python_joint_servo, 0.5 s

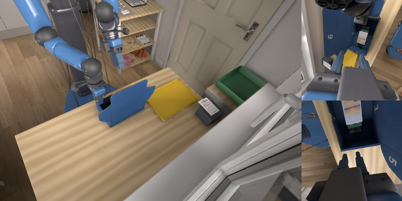R joints -13 12 89 0 -102 -76, 499 -115 137, 0 0 -100, 100 0 0, 25. L joints -33 8 121 -14 -107 -63, 479 19 298, 44 0 -90, -90 0 -44, 45. Torso joints 777. Base. Camera 1000 -291 834, -40 46 -79, 61 78 14
right.servo_j([-0.235, 0.213, 1.557, 0.003, -1.772, -1.330])
right.gripper.move(0.025)
left.servo_j([-0.578, 0.148, 2.106, -0.252, -1.859, -1.108])
left.gripper.move(0.045)
torso.move(0.777)
base.move(0.000, 0.000, 0.000)

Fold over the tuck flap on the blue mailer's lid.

right.servo_j([-0.239, 0.215, 1.421, 0.003, -1.639, -1.327])
left.servo_j([-0.444, 0.297, 1.932, -0.195, -1.812, -1.208])
